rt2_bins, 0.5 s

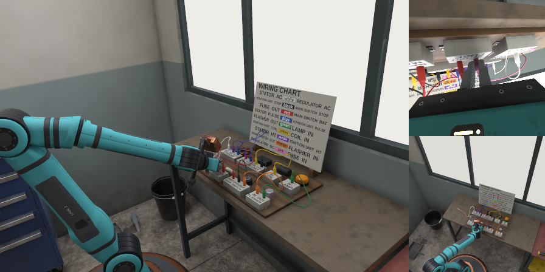R 442 -255 57, 81 -15 -57, 19 98 0, 10. Base. Camera -547 -692 658, 83 40 -39, 40 -91 -10

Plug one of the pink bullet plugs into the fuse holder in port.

0 128 128 128 128 128 128 198 128 128 128
